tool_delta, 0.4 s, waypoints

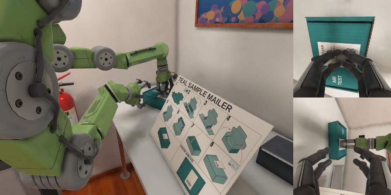R -35 323 744, 41 39 83, 28 -91 29, 59, tips 18 -37 147, 18 38 147, -18 38 147, -18 -38 147. L 88 402 915, 10 99 11, -70 15 -70, 2, tips 19 8 145, 18 -10 147, -18 -10 147, -18 8 146. Base. Camera 490, -3 42 91, 100 7 0

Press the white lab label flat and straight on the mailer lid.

R500500501500500500501t500500500i500500500m500500500r500500500 L499519502499500500503t499503502i500500500m500500500r500504503 B500500500
